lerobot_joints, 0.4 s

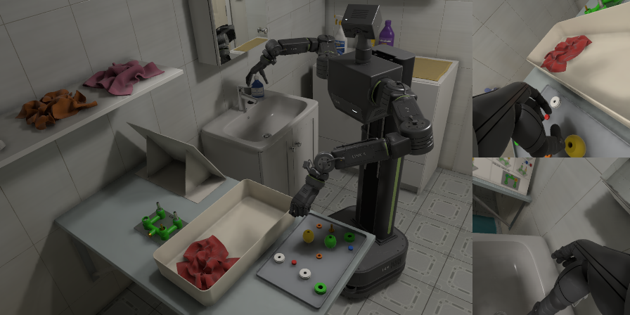R joints 92 130 -82 127 -100 64 -155, 270 -537 207, 0 0 -100, 90 -43 0, 81, tips 13 -10 103, 18 89 104, 3 90 105, -11 90 102, -24 88 86. L joints 98 62 -109 93 64 -52 53, 595 352 120, 0 0 -100, -99 -17 0, 10, tips 15 -23 91, 15 -55 91, 5 -36 62, -8 -33 55, -18 -33 50. Torso joints 740. Base. Camera 1135 1193 1038, -31 -77 -55, -89 44 -11
{"right_j1.pos": 91.8, "right_j2.pos": 130.4, "right_j3.pos": -81.9, "right_j4.pos": 127.3, "right_j5.pos": -100.1, "right_j6.pos": 64.3, "right_j7.pos": -154.7, "right_grip.pos": 100, "right_thumb_x.pos": 12.6, "right_thumb_y.pos": -10.4, "right_thumb_z.pos": 103.3, "right_index_x.pos": 17.7, "right_index_y.pos": 89.0, "right_index_z.pos": 104.3, "right_middle_x.pos": 3.3, "right_middle_y.pos": 89.6, "right_middle_z.pos": 105.3, "right_ring_x.pos": -10.5, "right_ring_y.pos": 89.9, "right_ring_z.pos": 102.2, "right_little_x.pos": -23.7, "right_little_y.pos": 87.9, "right_little_z.pos": 85.8, "left_j1.pos": 97.8, "left_j2.pos": 61.9, "left_j3.pos": -108.9, "left_j4.pos": 93.1, "left_j5.pos": 63.6, "left_j6.pos": -51.6, "left_j7.pos": 53.0, "left_grip.pos": 12, "left_thumb_x.pos": 14.6, "left_thumb_y.pos": -23.4, "left_thumb_z.pos": 90.6, "left_index_x.pos": 14.6, "left_index_y.pos": -55.4, "left_index_z.pos": 91.3, "left_middle_x.pos": 5.4, "left_middle_y.pos": -36.4, "left_middle_z.pos": 62.2, "left_ring_x.pos": -7.9, "left_ring_y.pos": -33.3, "left_ring_z.pos": 55.2, "left_little_x.pos": -18.2, "left_little_y.pos": -33.0, "left_little_z.pos": 50.2, "t1.pos": 740.5, "forward.pos": 0.0, "left.pos": 0.0, "turn_left.pos": 0.0}

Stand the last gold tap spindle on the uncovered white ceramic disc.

{"right_j1.pos": 91.8, "right_j2.pos": 130.2, "right_j3.pos": -81.9, "right_j4.pos": 127.3, "right_j5.pos": -100.2, "right_j6.pos": 64.3, "right_j7.pos": -154.6, "right_grip.pos": 100, "right_thumb_x.pos": 12.5, "right_thumb_y.pos": -10.3, "right_thumb_z.pos": 103.3, "right_index_x.pos": 17.8, "right_index_y.pos": 89.0, "right_index_z.pos": 104.3, "right_middle_x.pos": 3.3, "right_middle_y.pos": 89.6, "right_middle_z.pos": 105.3, "right_ring_x.pos": -10.6, "right_ring_y.pos": 89.9, "right_ring_z.pos": 102.2, "right_little_x.pos": -23.7, "right_little_y.pos": 87.8, "right_little_z.pos": 85.8, "left_j1.pos": 97.8, "left_j2.pos": 61.7, "left_j3.pos": -108.9, "left_j4.pos": 92.8, "left_j5.pos": 63.8, "left_j6.pos": -51.6, "left_j7.pos": 52.9, "left_grip.pos": 12, "left_thumb_x.pos": 14.7, "left_thumb_y.pos": -23.4, "left_thumb_z.pos": 90.6, "left_index_x.pos": 14.5, "left_index_y.pos": -56.0, "left_index_z.pos": 91.1, "left_middle_x.pos": 5.4, "left_middle_y.pos": -36.6, "left_middle_z.pos": 61.5, "left_ring_x.pos": -8.0, "left_ring_y.pos": -33.5, "left_ring_z.pos": 54.7, "left_little_x.pos": -18.1, "left_little_y.pos": -33.0, "left_little_z.pos": 50.3, "t1.pos": 740.5, "forward.pos": -23.5, "left.pos": -7.4, "turn_left.pos": 2.0}
